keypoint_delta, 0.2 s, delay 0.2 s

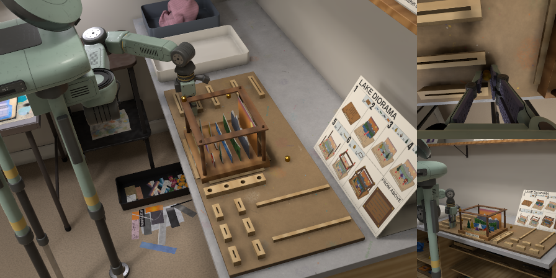R -165 1089 1522, 0 100 1, 17 1 -98, 16. Base. Camera 1126, -6 63 77, 100 9 0

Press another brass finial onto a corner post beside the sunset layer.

R501477499503501484498500515 B500500500
